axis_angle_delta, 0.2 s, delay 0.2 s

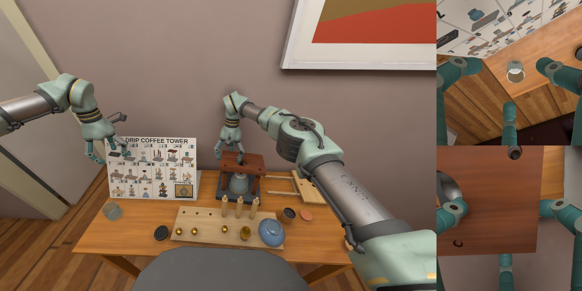R 614 -22 189, -15 4 -99, 62 78 -6, 78, tips 0 -56 146, 39 18 146, -38 16 146. L 517 430 269, 0 0 -100, 1 -100 0, 69, tips 0 42 146, 37 -22 146, -37 -21 147. Base. Camera 114 6 645, 78 3 -62, 4 -100 0

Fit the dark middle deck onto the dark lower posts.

right position: 0.0 0.0 -1.2; rotation: -0.94 0.27 0.19 0.2; gripper: 6.3; thumb: 0.1 3.0 -0.5; index: -2.5 -2.3 -1.1; middle: 1.6 -1.2 -0.5
left position: 0.0 0.0 0.0; rotation: 1.00 -0.01 -0.08 0.1; gripper: 6.9; thumb: 0.0 0.0 0.0; index: 0.0 0.0 0.0; middle: 0.0 0.0 0.0
base: 0.0 0.0 0.0
